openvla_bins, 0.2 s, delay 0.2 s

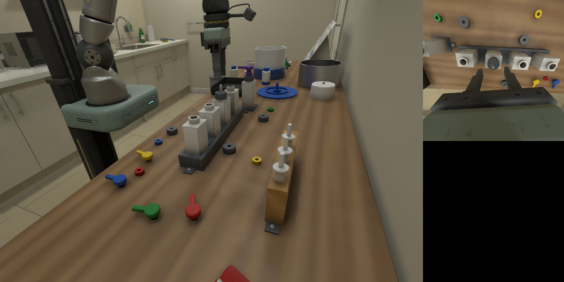R 25 -197 642, 8 87 48, -26 49 -83, 48. Base. Camera 330, -7 -87 -49

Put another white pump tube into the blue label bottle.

128 128 128 128 128 128 112 128 120 128
